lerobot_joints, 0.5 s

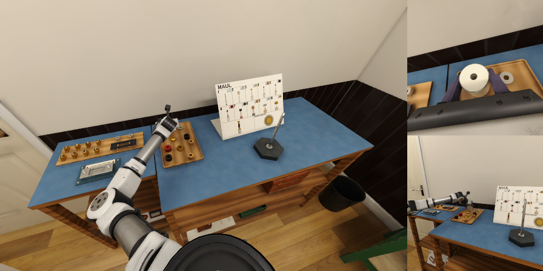R joints -75 66 83 86 152 56 -51, 872 380 57, 68 41 -61, 52 -85 0, 57. Torso joints 688. Base. Head 13 44. Camera 250 19 633, 70 16 -69, 23 -97 0
{"j1.pos": -74.9, "j2.pos": 66.5, "j3.pos": 83.2, "j4.pos": 86.2, "j5.pos": 152.0, "j6.pos": 56.2, "j7.pos": -50.6, "grip.pos": 51, "t1.pos": 687.6, "forward.pos": 0.0, "left.pos": 0.0, "turn_left.pos": 0.0, "pan.pos": 13.2, "tilt.pos": 44.0}

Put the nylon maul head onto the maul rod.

{"j1.pos": -75.1, "j2.pos": 69.7, "j3.pos": 80.8, "j4.pos": 91.2, "j5.pos": 147.8, "j6.pos": 60.8, "j7.pos": -49.2, "grip.pos": 42, "t1.pos": 687.6, "forward.pos": -0.2, "left.pos": 0.0, "turn_left.pos": 0.0, "pan.pos": 13.1, "tilt.pos": 44.0}
